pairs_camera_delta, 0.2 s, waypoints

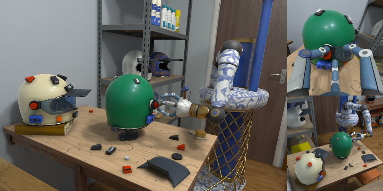R 80 33 939, -85 -19 49, 45 19 87, 44, tips 0 -24 144, 28 16 147, -28 16 147. Base. Camera 429, 5 -98 -21

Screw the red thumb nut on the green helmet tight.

position x=-5 y=+16 z=-9 rotation rx=+0.5 ry=+0.0 rz=-2.5 grip=-13 thumb thumb_x=+0 thumb_y=+9 thumb_z=-4 index index_x=+0 index_y=+0 index_z=+0 middle middle_x=+0 middle_y=+1 middle_z=+0 | base forward=+0 left=+0 turn_left=+0.0
